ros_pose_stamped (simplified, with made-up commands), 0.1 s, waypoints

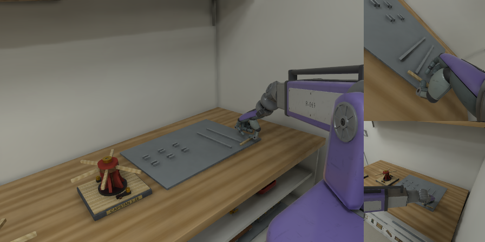R 587 -312 28, 0 0 -100, 100 10 0, 5, tips 18 31 104, 18 65 105, 6 36 87, -9 32 78, -18 32 71. Base. Camera -27 439 498, 76 -54 -37, -60 -79 -7
pose: {position: {x: 0.5872, y: -0.3123, z: 0.0282}, orientation: {x: 0.671, y: 0.741, z: 0.000, w: 0.002}}
gripper: {position: 0.0048}
thumb: {thumb_x: 0.0176, thumb_y: 0.0307, thumb_z: 0.1036}
index: {index_x: 0.0182, index_y: 0.0648, index_z: 0.1045}
middle: {middle_x: 0.0062, middle_y: 0.0362, middle_z: 0.0866}
ring: {ring_x: -0.0086, ring_y: 0.0316, ring_z: 0.0781}
little: {little_x: -0.0185, little_y: 0.0323, little_z: 0.0705}
base: {forward: 0.0000, left: 0.0000, turn_left: 0.000}

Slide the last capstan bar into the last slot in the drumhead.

pose: {position: {x: 0.5872, y: -0.3123, z: 0.0242}, orientation: {x: 0.677, y: 0.736, z: -0.001, w: 0.001}}
gripper: {position: 0.0044}
thumb: {thumb_x: 0.0167, thumb_y: 0.0308, thumb_z: 0.1033}
index: {index_x: 0.0181, index_y: 0.0648, index_z: 0.1045}
middle: {middle_x: 0.0058, middle_y: 0.0356, middle_z: 0.0863}
ring: {ring_x: -0.0085, ring_y: 0.0313, ring_z: 0.0771}
little: {little_x: -0.0182, little_y: 0.0324, little_z: 0.0711}
base: {forward: 0.0001, left: -0.0001, turn_left: 0.000}
